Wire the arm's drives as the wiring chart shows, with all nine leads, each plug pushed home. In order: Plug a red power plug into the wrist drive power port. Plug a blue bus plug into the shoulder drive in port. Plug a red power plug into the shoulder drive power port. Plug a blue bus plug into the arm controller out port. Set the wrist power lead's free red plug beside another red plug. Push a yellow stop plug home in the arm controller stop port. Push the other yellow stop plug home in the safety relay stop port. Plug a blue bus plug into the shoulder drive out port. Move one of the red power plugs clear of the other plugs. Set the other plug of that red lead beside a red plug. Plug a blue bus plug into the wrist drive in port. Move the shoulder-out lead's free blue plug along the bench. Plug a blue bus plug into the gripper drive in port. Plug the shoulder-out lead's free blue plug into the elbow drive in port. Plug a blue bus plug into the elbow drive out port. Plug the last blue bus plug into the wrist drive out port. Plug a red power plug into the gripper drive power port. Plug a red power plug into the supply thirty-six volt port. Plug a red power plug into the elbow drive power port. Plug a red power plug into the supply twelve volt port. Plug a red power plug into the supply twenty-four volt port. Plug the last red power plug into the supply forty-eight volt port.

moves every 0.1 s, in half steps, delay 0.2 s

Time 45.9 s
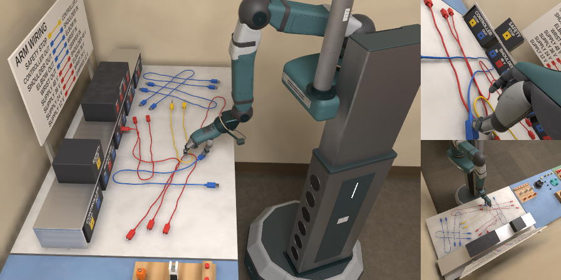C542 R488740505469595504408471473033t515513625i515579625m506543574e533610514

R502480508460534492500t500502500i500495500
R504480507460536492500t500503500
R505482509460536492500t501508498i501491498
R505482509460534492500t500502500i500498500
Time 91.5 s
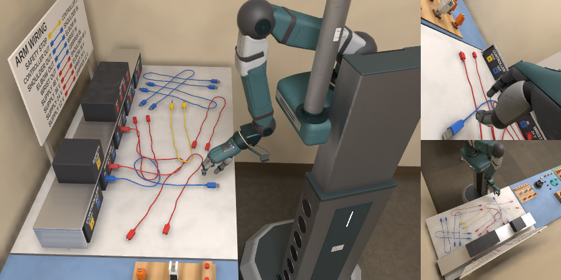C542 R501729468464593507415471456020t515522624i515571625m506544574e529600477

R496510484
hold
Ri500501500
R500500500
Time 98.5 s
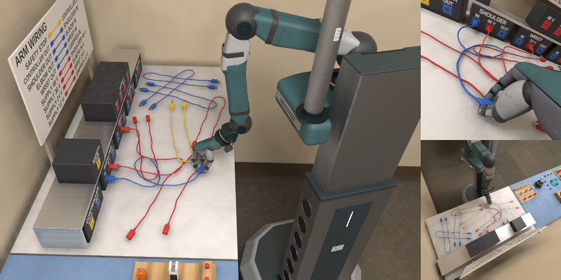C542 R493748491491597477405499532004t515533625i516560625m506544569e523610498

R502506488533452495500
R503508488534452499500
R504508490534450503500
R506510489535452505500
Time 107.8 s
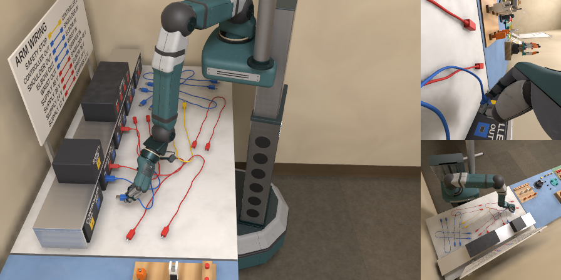C542 R434737448435575487509490401003t515534624i516558625m507545562e478614506

hold
hold
hold
hold
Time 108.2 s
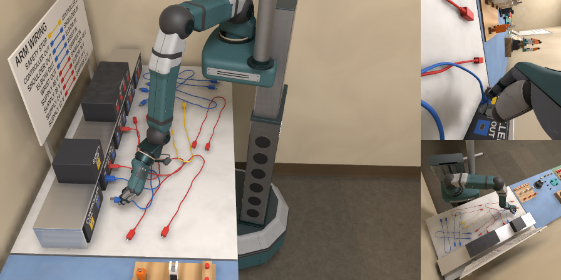C542 R431738447435575488507490401003t515534624i516558625m507545562e476615506

hold
R489514501503500502500
R476528501505498504500
R469530501506500505500
R466522501
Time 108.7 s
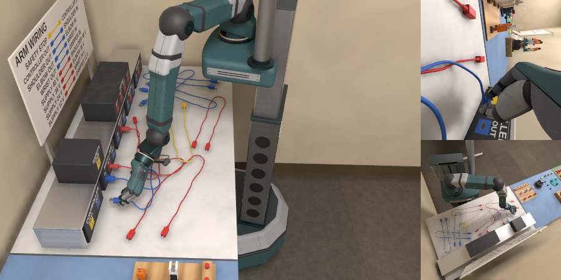C542 R429740447434574489507491401003t515534624i516558625m507545562e476616506

R470510502502502501500
R478504503502502501500
R487498500
hold
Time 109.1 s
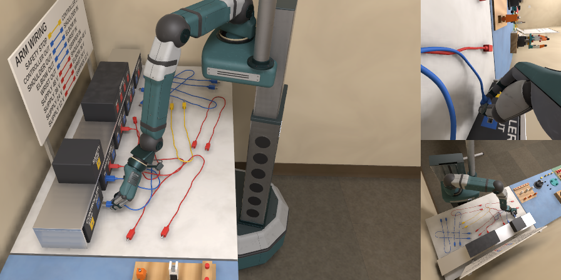C542 R423744447432573491506494400003t515534624i516558625m507545562e473622507

hold
R499500502t505532485i507467482
hold
hold
hold
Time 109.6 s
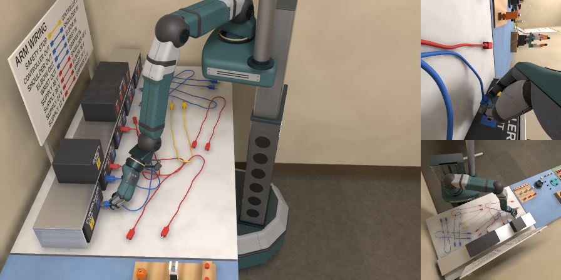C542 R421744447432573492506494400003t515534624i516558625m507545562e473623507

hold
R500500500497502500500
R499500502496502499500
R497500500497502500500
R494500501
R492500501
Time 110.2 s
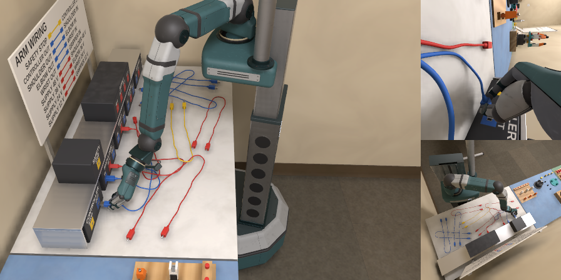C542 R421744447432573491505493400003t515534624i516558625m507545562e473623507

R493500502
R494498501
R496494502500500500500
R496492502
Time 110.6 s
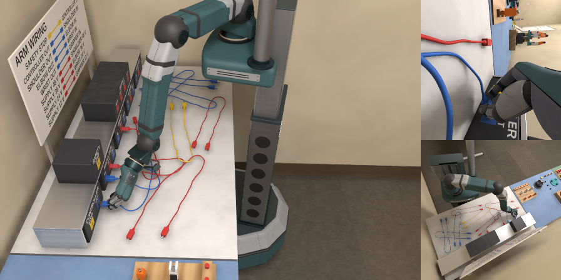C542 R420744447432573491505493400003t515534624i516558625m507545562e472624508

hold
R497496500
hold
hold
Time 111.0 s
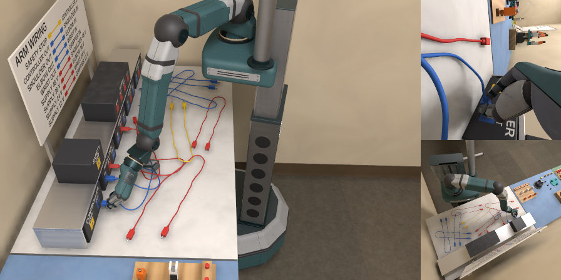C542 R420743448432573492505493400003t515534624i516558625m507545562e472623508

hold
R493498502
R489498504500502500500
R486498504
R483498505500502503500t504531486
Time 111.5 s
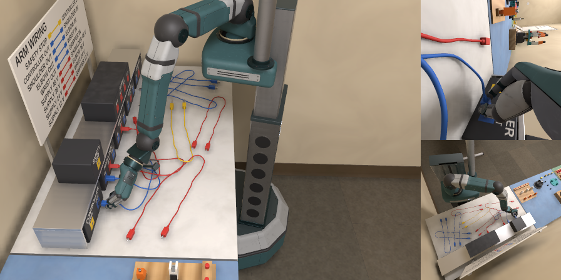C542 R419743448432573492505493400003t515534624i516558625m507545562e472623508

R483498505
R481498505
R479498504
R476498504
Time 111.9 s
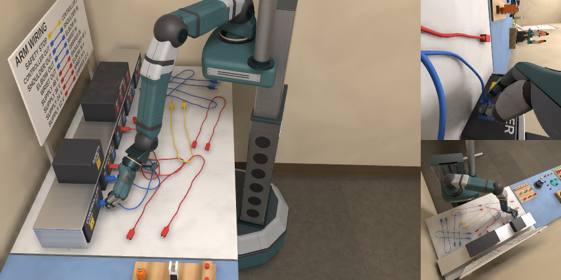C542 R418743448431572492504493400002t515534624i516558625m507545562e471623508

R478498505500502500500t504533484i506468483
R483498505
R488500503
R490500502
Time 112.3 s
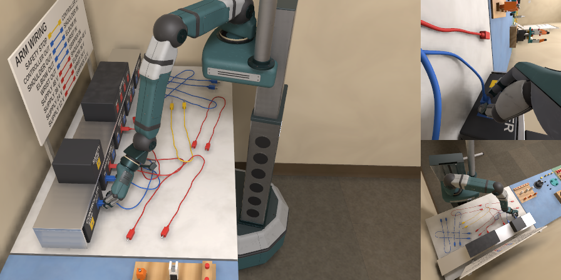C542 R416743448431572493504494400002t516535624i516559625m507545562e471623509

R494500501
R496500499499500502500
hold
hold
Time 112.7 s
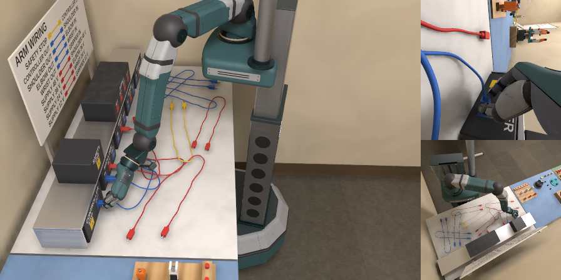C542 R417743448432573493504494400002t516535624i517559625m507545562e471623509

R499500502500500500500
hold
hold
hold
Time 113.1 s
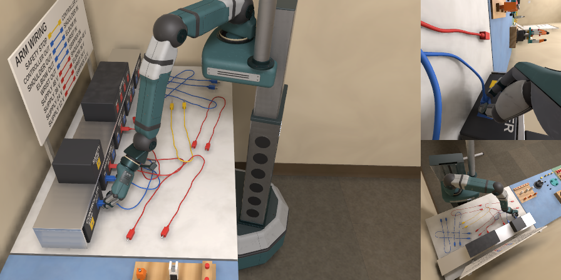C542 R417743448431572493504494400002t516535624i516559625m507545562e471623509

R500500500
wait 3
Rt503523491i504477490
Rt501507498i501493498
Rt500499500i500501500
Rt500497500i500503500
Rt500495500i500505500m500500501
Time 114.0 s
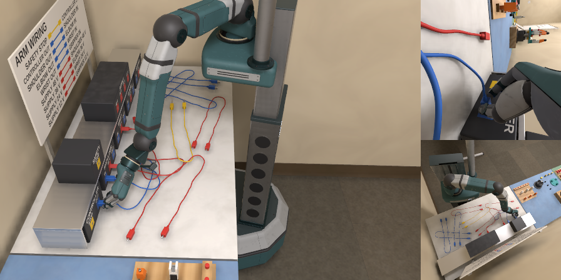C542 R417743448432573493504494400003t515534624i516559625m507545562e471623508

R499500502t500490499i500511499m500500502
Rt500492500i499508500m500499507
Rt500495500
R507496501t500499500m500500506
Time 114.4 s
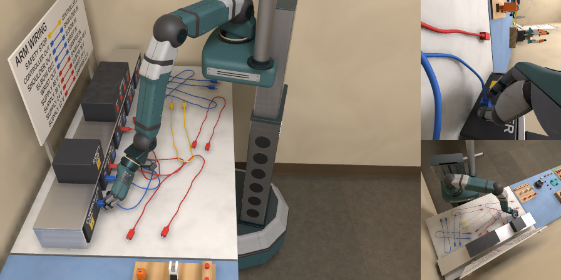C542 R417743448431572493504494400012t515528624i516565625m507545563e471623508

R530488501500496500500i500499500m500500502
R551476497498494499500m500500502
R555460492490500490500m500500502
R546452488482510481500
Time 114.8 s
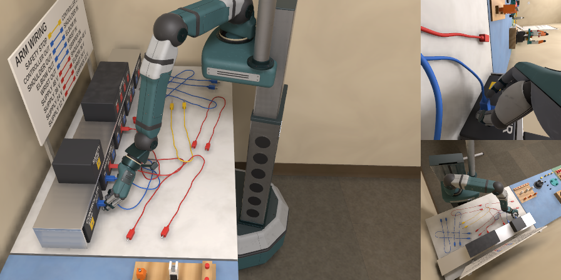C542 R419742448432572492505493400019t515524624i515570626m507544570e472621508

R527466483475520470500m499500502
R511486480470528463500m499500502
R505496478468530459500
R503498477467530461500m500500502
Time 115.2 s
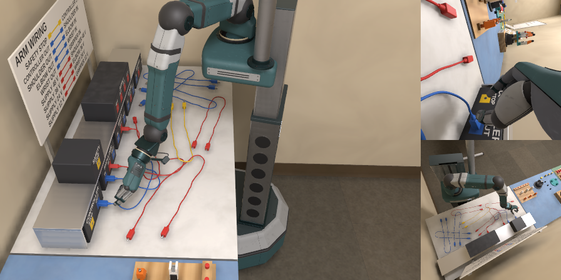C542 R429734445441580487497482402018t515524624i515570625m507544572e476613507

R502498478467530461500
R503498480467530461500
R503498480466530460500
R503500480466530460500
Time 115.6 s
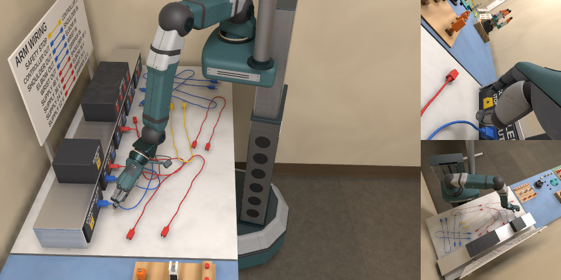C542 R431734440462590478468465412018t515524624i515570626m506544574e476614507

R503500480467530458500
R502500481468528459500
R502502481467528461500
R505502481466528460500
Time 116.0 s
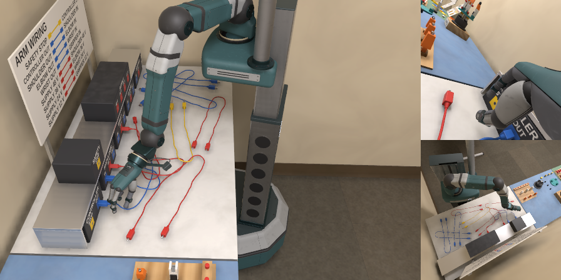C542 R432734435484591462438461432018t515524624i515570626m506544574e476617506

R505502481467528458500
R505502481467526458500
R505504481466526460500
R505504481465526457500
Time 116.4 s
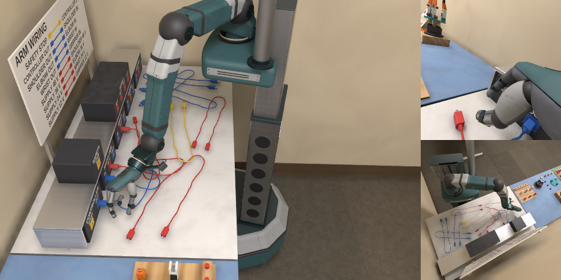C542 R434734430501582443416470456018t515524624i515570626m506544574e476620505

R503502480465526457500
R504504485470522461500
R502502491482514478500
R501502498493504492500
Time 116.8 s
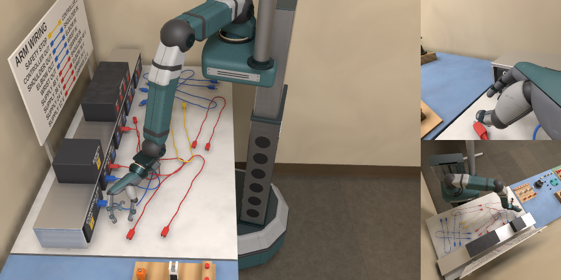C542 R435734425511563423403491478018t515524624i515570626m506544574e477625504

hold
hold
R500498500 B499500498
B491500492
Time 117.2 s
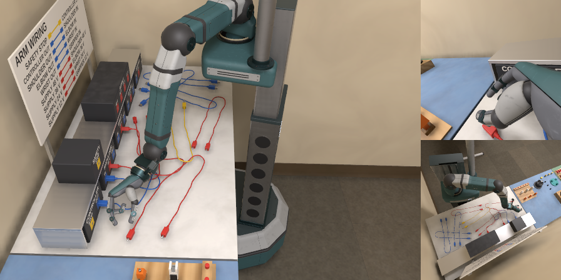C542 R436734424513555418401500484018t515524624i515570626m506544574e477627504

B477500481
B462501469
R504498501 B451502458
R499500502 B443502452
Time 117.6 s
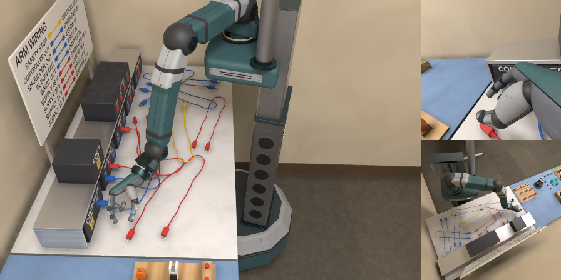C542 R436734426510555417401500488018t515524624i515570626m506544574e480627504

B441503452
R500500500500500500500 B442503452
B449502458
B458501467
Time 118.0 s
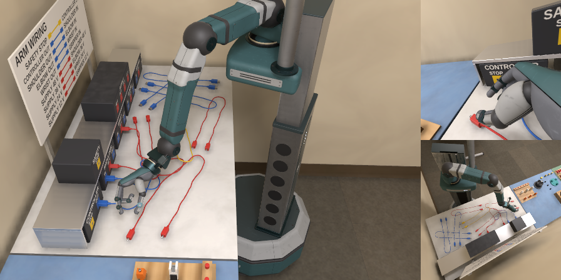C542 R439734435498556417400500503018t515524624i515570626m506544574e493627506

B472501477
B487500489
R498500499
hold
